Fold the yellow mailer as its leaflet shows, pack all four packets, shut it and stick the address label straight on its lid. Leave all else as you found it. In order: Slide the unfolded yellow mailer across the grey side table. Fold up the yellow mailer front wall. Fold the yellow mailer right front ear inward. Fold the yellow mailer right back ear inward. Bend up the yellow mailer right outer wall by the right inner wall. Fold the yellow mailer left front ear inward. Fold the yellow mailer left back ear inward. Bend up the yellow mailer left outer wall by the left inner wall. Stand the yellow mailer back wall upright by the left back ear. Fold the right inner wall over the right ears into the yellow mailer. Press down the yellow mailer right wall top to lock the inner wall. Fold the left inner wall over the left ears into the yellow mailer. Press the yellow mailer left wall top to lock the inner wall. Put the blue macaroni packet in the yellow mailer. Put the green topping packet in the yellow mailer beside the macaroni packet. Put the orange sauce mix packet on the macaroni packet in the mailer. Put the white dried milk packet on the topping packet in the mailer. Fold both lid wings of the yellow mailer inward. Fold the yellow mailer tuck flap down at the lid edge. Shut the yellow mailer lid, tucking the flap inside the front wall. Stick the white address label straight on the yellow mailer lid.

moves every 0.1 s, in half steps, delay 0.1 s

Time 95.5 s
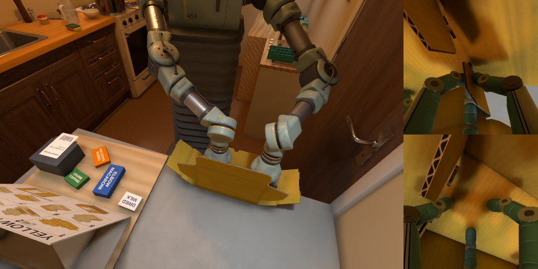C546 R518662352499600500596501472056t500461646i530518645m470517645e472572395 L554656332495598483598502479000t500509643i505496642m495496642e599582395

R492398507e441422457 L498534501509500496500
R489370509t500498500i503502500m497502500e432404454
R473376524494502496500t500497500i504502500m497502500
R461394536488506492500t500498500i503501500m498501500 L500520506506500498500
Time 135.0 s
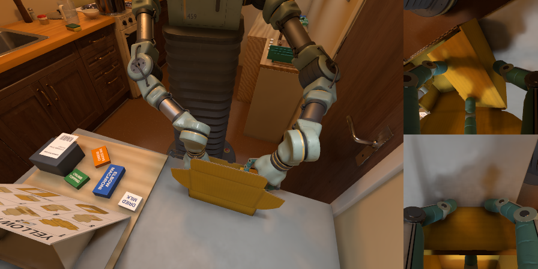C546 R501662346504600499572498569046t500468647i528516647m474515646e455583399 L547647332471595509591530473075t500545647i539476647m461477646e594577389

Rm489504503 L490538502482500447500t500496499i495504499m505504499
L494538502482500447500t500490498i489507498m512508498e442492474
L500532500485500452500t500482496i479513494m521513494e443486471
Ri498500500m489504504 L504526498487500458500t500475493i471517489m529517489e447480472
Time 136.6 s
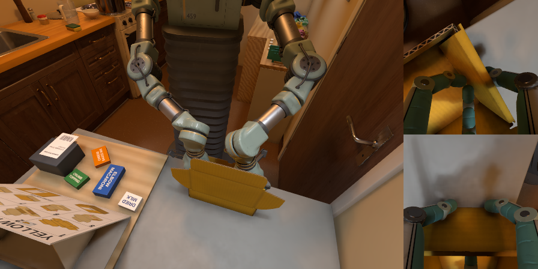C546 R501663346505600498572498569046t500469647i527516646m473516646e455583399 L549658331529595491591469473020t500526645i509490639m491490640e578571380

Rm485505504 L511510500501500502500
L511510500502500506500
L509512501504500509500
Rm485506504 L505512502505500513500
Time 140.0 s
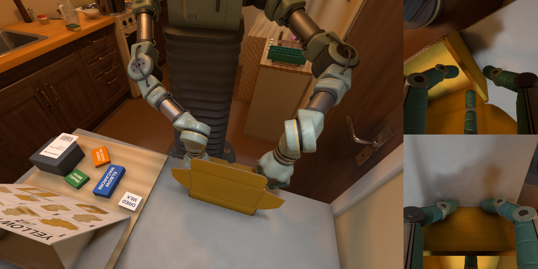C546 R501663346504600499572498569044t500468646i526513646m475515645e455583399 L555642330490599503595511472041t500529646i525486646m475486646e599565385

hold
Ri496500499
hold
Rt500503500m504497500
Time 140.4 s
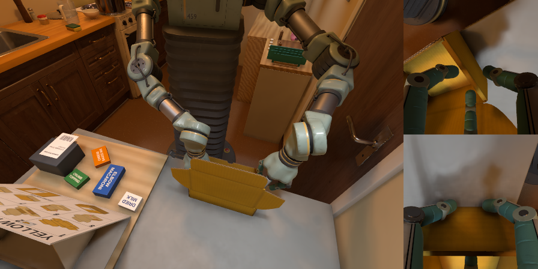C546 R501663346504600498572498569044t500469646i526513646m475515645e455584399 L556642330483598505594518472041t500529646i525486647m475486646e599565386

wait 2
R497512508 L499500503
Rm503497500
Rt500502500i497500500
Rt500501500i498501500m502498501
hold
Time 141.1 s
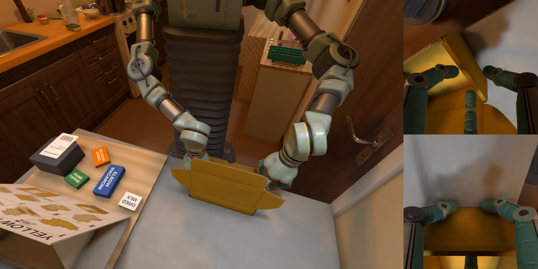C546 R501663346504600498572498569044t500469646i526513646m475516645e455584399 L556643330483598505594518472041t500529646i525486647m475486646e599565386

Ri499501500m501498501
L498498501
L498500501
L496506502
L496512500
L494516500
L494516500500498500500
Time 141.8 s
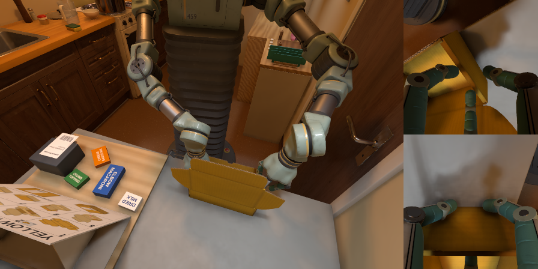C546 R501663346504600498572498569044t500469646i526513646m475516645e455584399 L556644330483598505594518472041t500529646i525486647m475486646e599566386

L494516500
L496516502
L496520502
L497524503
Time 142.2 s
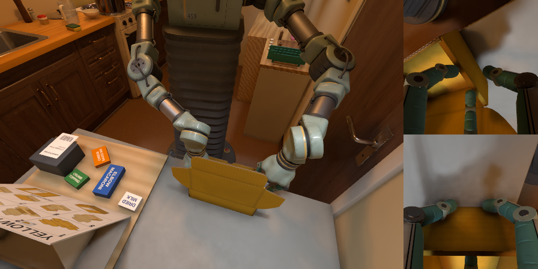C546 R501663346504600498572498569044t500468646i526513646m475515645e455584399 L555645329483598505595518473041t500529646i526486646m476486646e598567386

L497528503i499499501m499500501
R496496506t500501500 L497530503
R493470505 L497532503i498499502
R491440504 L496536506m498500502
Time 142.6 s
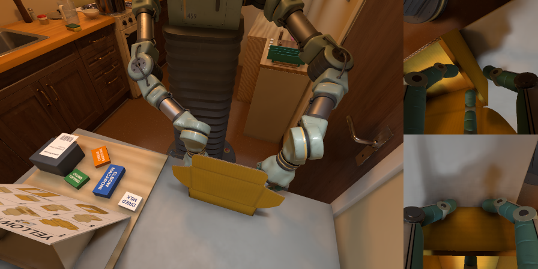C546 R501663346504600498572498569044t500468647i526513646m474514646e456583399 L555646329482598505594519473042t500529646i527486645m477486645e597568386

R491414499i500501500m500501500 L496538506m497500502
R491402499t500499500i502502501m497502501 L497540508i496498502
R489400500 L497540508i495497503m496499503
R491416499502498499500 L499536507m495499503
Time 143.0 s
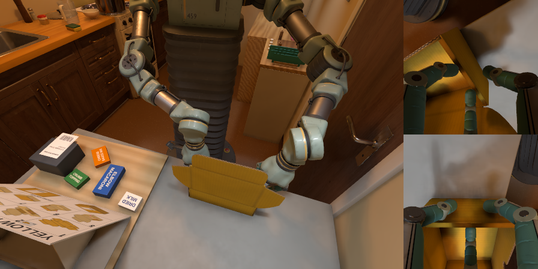C546 R500651347504600498572498569045t500469646i526515646m474515646e450580397 L554646329482598505594519473041t500529646i528487645m477487645e596568385

R493442499 L500528506i494496503
L500520506m494498503
L502514506i494495503m494498504
L502510504i494495503m494498504
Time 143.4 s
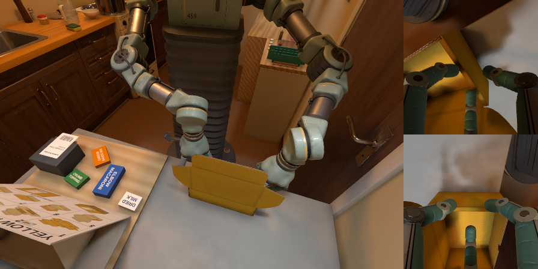C546 R499642347504600499572498569047t500468647i527516647m473516647e446576395 L554646329482598506594519473041t500529646i527487646m477487646e596568385

R500498500 Lm494498503
Li494495502
hold
Li495496501m494499502
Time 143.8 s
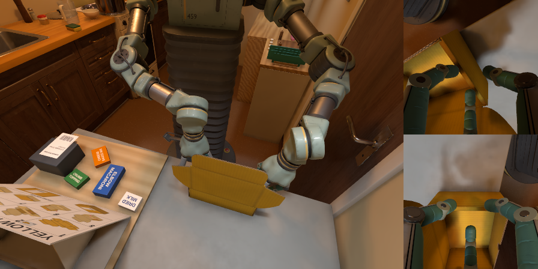C546 R499642347504600499572498569047t500468647i527516647m473516647e445576395 L555645329482598506594519473041t500529646i524485648m476485647e597567385

Li500501499m493499502
Li504503498
Li504503498m490498503
Li503502499m489498503
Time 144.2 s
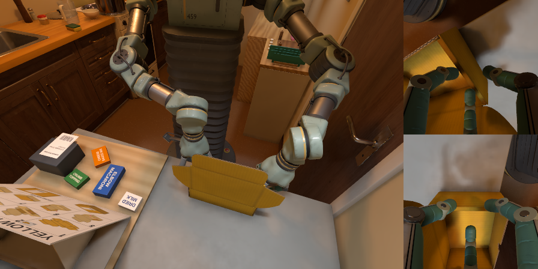C546 R499642346504600499572498569047t500468647i527516647m473516647e445576395 L554646329482598504594518473039t500529646i522484648m478486646e598567386

R499500503
Lm489498503
Lm489498503
Lm488498504
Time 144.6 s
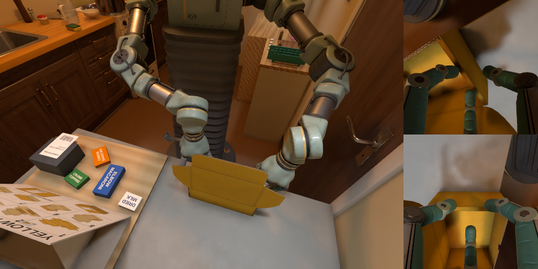C546 R499642347504600499572498569047t500468647i527516647m473516647e445576395 L555646329482598504594518473040t500529646i524486647m477486646e598567386

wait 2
R499466503 L500474506m487498504
R500436504 L496440510503500497500
R501408517499500503500 L482414529502500495500m488498503
R504398535 L464404556499500492500m504500498
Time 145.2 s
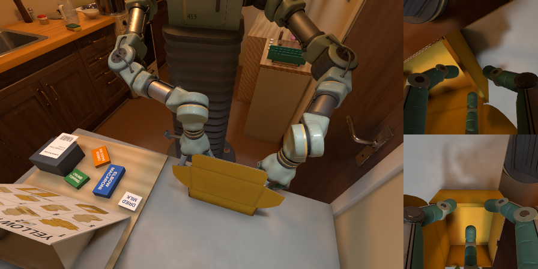C546 R499640346504600499572498569047t500468647i527516647m473516647e444575394 L555644329483598505595518473046t500529646i524486647m468485649e599566386

R506398567502500506500 L448420588498500490500m509501497
R508404583502500506500 L437440610497500488500m509501497
R506430573502500506500 L429456622498500490500m505501499
R502458547 L425464624498500490500
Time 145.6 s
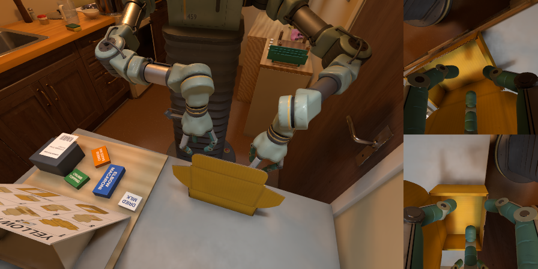C546 R500623355501600499572500569047t500468647i527516647m473516647e439567391 L547631341488599504595513473043t500529646i524486647m473485647e605560387

R500482522 L423468624498500490500
L423468624498500490500
L421468625498500490500
L422468627497500488500
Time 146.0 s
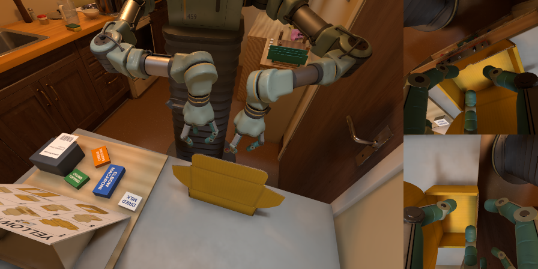C546 R501620359500600500572500569047t500468647i527516647m473516647e437563390 L536626359493600502596507473042t500529646i524486647m475485647e605560387

L422468627497500488500
L426470621498500490500
L446476591497500493500
hold
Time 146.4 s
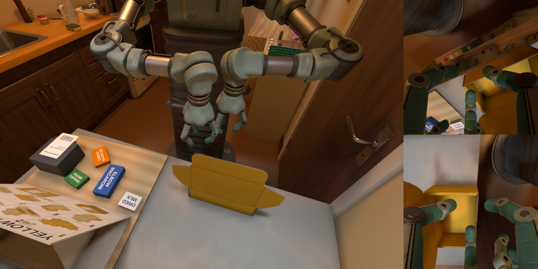C546 R501620359500600500572500569047t500468647i527516647m473516647e437563390 L525622377499600500596501473042t500529646i524486647m475485647e597560382

L486492525
hold
hold
hold
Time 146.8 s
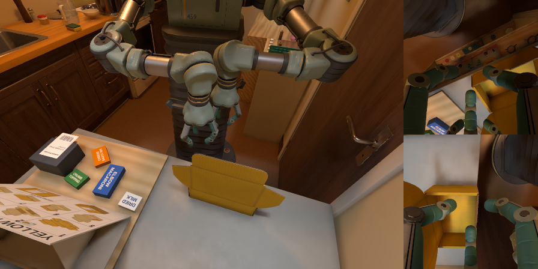C546 R501620359500600500572500569047t500468647i527516647m473516647e437563390 L522621382500600500596500473042t500529646i524486647m475485647e592560381

hold
hold
hold
L497498503
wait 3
B500500501
B500499507
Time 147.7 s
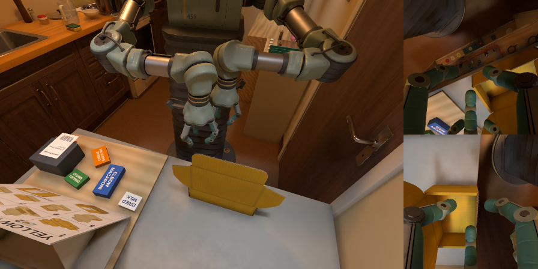C546 R501620359500600500572500569047t500468647i527516647m473516647e437563390 L522621382500600500596500473042t500529646i524486647m475485647e592561380

B500498519
B500497534
B501496548
B501494560
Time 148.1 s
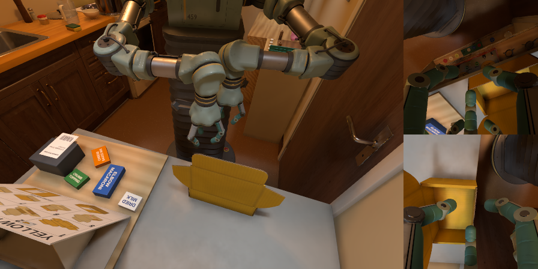C546 R507620359500600500567500574047t500468647i527516647m473516647e441563387 L527621383500600500598500479042t500529646i524486647m475485647e596561385

B501493569
B501492576
B501492580
B501492581
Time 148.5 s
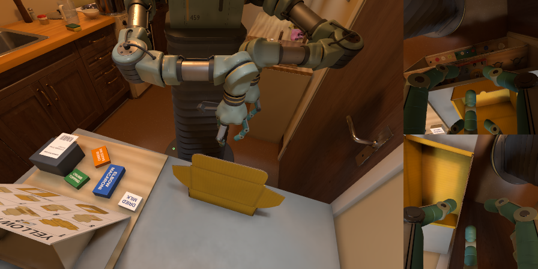C546 R528620361500600500552500586047t500468647i527516647m473516647e456563376 L543621389500600500600500498042t500529646i524486647m475485647e609561403

B501493578
B501493573
B501494565
B500495555
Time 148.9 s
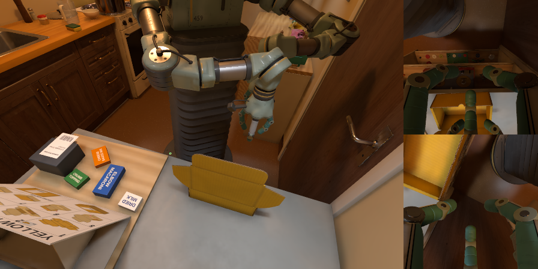C546 R547620367500600500535500594047t500468647i527516647m473516647e477563368 L556621398500600500598500517042t500529646i524486647m475485647e620561427

B500496543
B500497529
B500499514
hold
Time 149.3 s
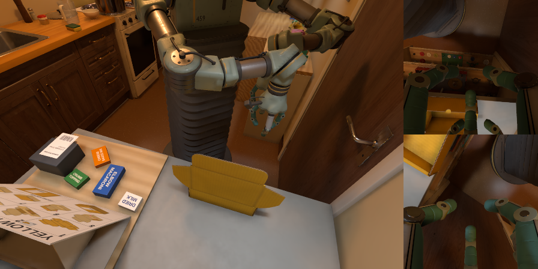C546 R560620374500600500522500598047t500468647i527516647m473516647e490563365 L565621405500600500595500530042t500529646i524486647m475485647e624561442

hold
hold
R465502495500504500500t500498500i502501500m498501500
R430506488500506500500t500496500i504502500m496502500
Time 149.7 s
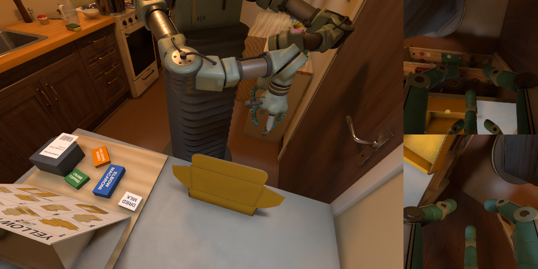C546 R560620374500600500522500598047t500468647i527516647m473516647e490563365 L565621405500600500595500531042t500529646i524486647m475485647e624561443

R394512479500510500500
R373514474500512500500t500497500i503502500m497502500
R359518471500514500500t500497500i504502500m497502500
R352518470500516500500t500497500m497502500e356516481
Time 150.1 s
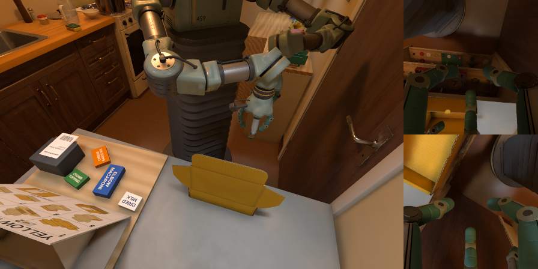C546 R546622371500600500526500596056t500464647i531518647m469518647e479564361 L565621405500600500595500531042t500529646i524486647m475485647e624561443

R347518470500516500500t500495500i504502500m496503500e351516490
R347518470500516500500i503502500e348516499
R347518470500516500500t500495500i504503500m495503500
R347518470501516502500
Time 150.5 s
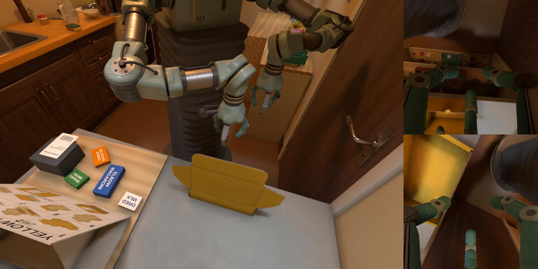C546 R524625366501600500534500594066t500459647i535520647m465521647e456566358 L565621405500600500595500531042t500529646i524486647m475485647e624561443

R349518469501516502500t500495500i505503500m495502500
R349520469501516502500
R349518469500516500500t500495500i505503500m495502500
R347518470500516500500m497502500
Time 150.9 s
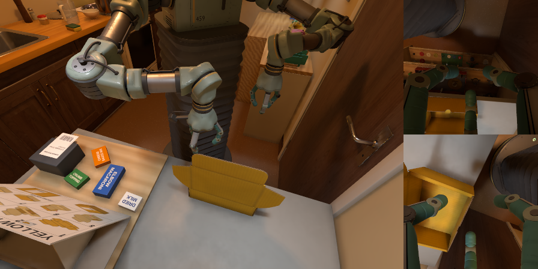C546 R501628361500600500542500591076t500454647i540523647m460523647e433566361 L565621405500600500595500531042t500529646i524486647m475485647e624561443

R348518471500516500500t500495500i505502500m495503500
R349518469500516500500m497502500
R350518471500516500500t500495500i505503500m495503500
R349518469498516501500i503502500
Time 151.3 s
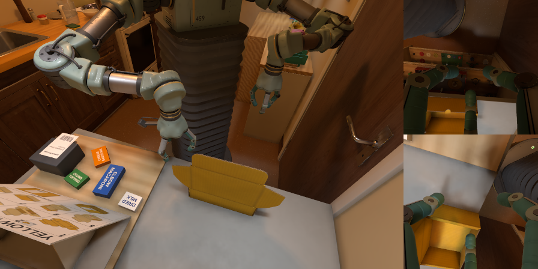C546 R478632355501600500549499587087t500448647i545525647m455525647e412564368 L564621405500600500595500531042t500529646i524486647m475485647e624561443

R349518469499516503500t500495500i504503500m495503500
R349518469499516503500i503502500
R349518469500516500500
R350518471500516500500
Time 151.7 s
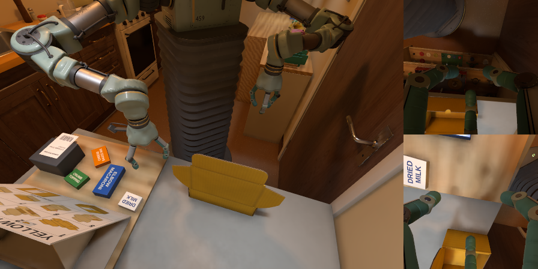C546 R456635350500600500557500582097t500443647i549528647m451528647e396558378 L564621405500600500595500531042t500529646i524486647m475485647e624561443

R352518470500516500500
R354516471498516501500
R360516471498514501500
R370514473498514501500
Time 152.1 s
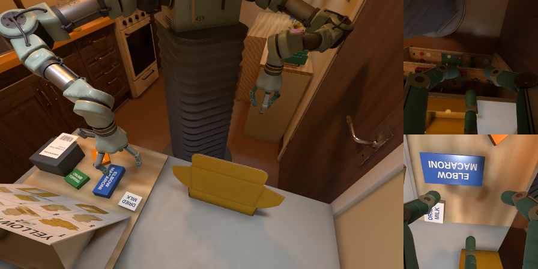C546 R433638345500600500563499577098t500443647i549529647m450528647e385552387 L564621405500600500595500531042t500529646i524486647m475485647e624561443

R406510482
hold
hold
R494496500
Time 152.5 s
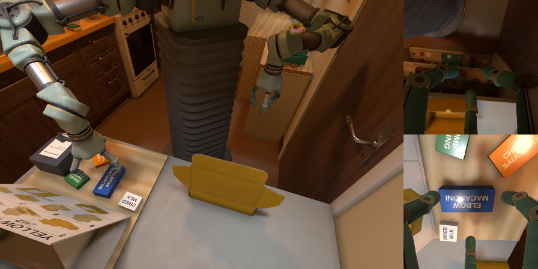C546 R419640342500600500567500574098t500443647i549529647m450528647e381547391 L564621405500600500595500531042t500529646i524486647m475485647e624561443

hold
hold
R501526502
R501552502
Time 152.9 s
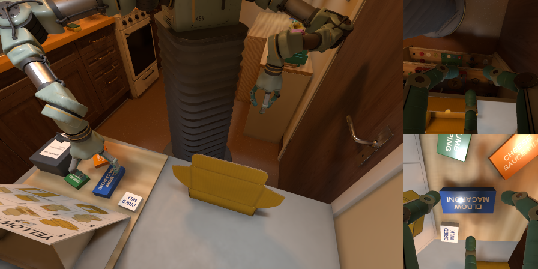C546 R419640342500600500567500574098t500443647i549529647m450528647e380547391 L565621405500600500595500531042t500529646i524486647m475485647e624561443

R502572504
R501574502
R501568502
R502562504
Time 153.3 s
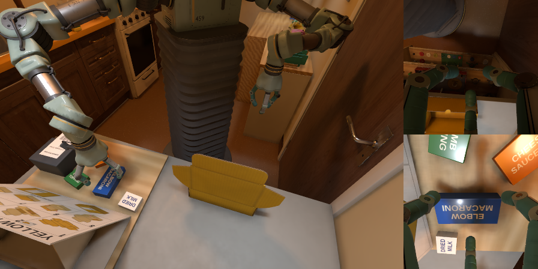C546 R419650342500600500567500574098t500443647i549529647m450528647e383552390 L564621405500600500595500531042t500529646i524486647m475485647e624561443

R502544504
hold
hold
Rt500505500i497498500m503499500
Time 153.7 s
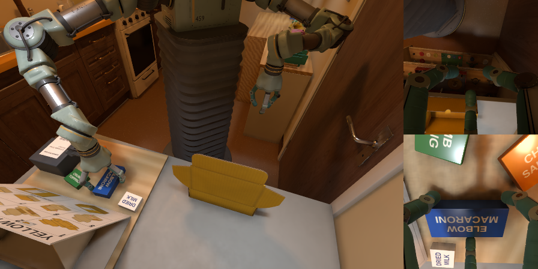C546 R419657342500600500567500574098t500443647i549529647m450528647e385557388 L564621405500600500595500531042t500529646i524486647m475485647e624561443

Rt500513500i490494500m510495500
hold
Rt500510500i490494500m510494500
Rt500504500i496497500m505497500
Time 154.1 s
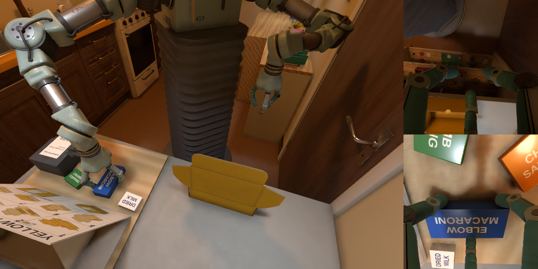C546 R419657342500600500567500574078t500454647i541524647m458524647e385557388 L564621405500600500595500531042t500529646i524486647m475485647e624561443

Rt500499500i495497500m500500499
Rt500501500i499500500m501499500
Rt500505499i495498499m506496499
Rt500509499i490495498m511494499
Rt500509498i488494497m514492497
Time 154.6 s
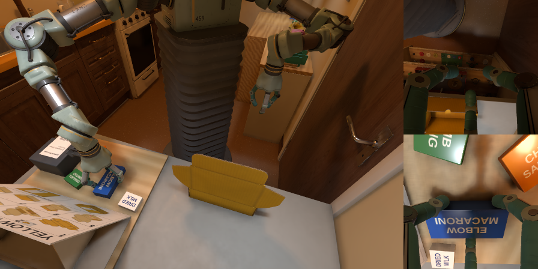C546 R419657342500600500567500574073t500456647i538521647m459524647e385557388 L564621405500600500595500531042t500529646i524486647m475485647e624561443

hold
Rt500509498i490497498m515490497
Ri490499499m514491498
hold
Ri490500499
hold
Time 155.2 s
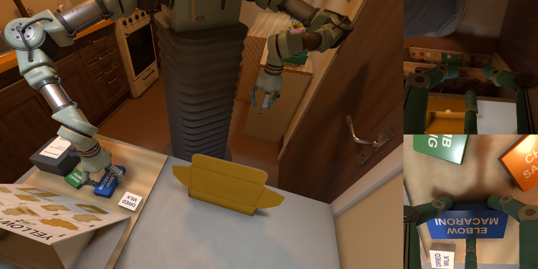C546 R419657342500600500567500574066t500461646i533517646m460524647e385557388 L564621405500600500595500531042t500529646i524486647m475485647e624561443

hold
Rt500506499i491501498m514490497
hold
R503496501
Rt500507499i492496498m515492497
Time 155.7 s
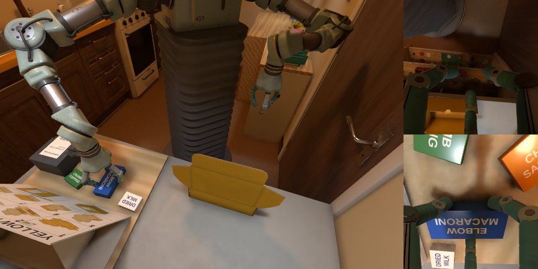C546 R419657342500600500567500574066t500461646i533518646m459523647e385557388 L564621405500600500595500531042t500529646i524486647m475485647e624561443

hold
R503496503
hold
Rt500505499i492500499m513491498
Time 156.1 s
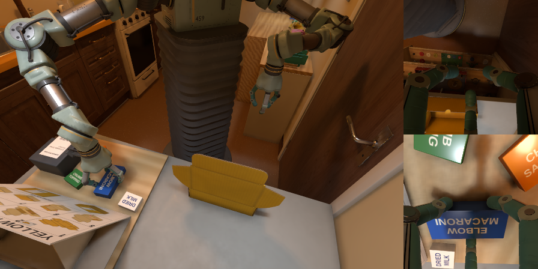C546 R419657342500600500567500574065t500462646i533516646m460524647e385557388 L564621405500600500595500531042t500529646i524486647m475485647e624561443

Ri493501499m512491498
R501492502t500504499i494502499m511491498
R499472503m510492498
R499446503
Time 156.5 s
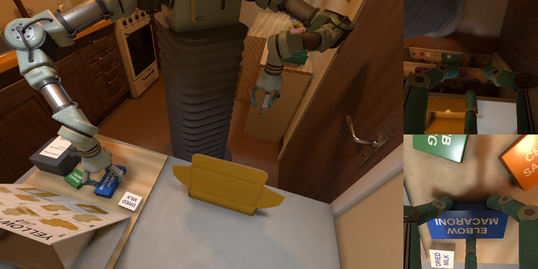C546 R419657342500600500567500574065t500461646i533516646m459524647e385557388 L564621405500600500595500531042t500529646i524486647m475485647e624561443

R499418503i494501499m512492498
R502398504
R503376503500502500500t500505499i493501499m513491498
R509360505
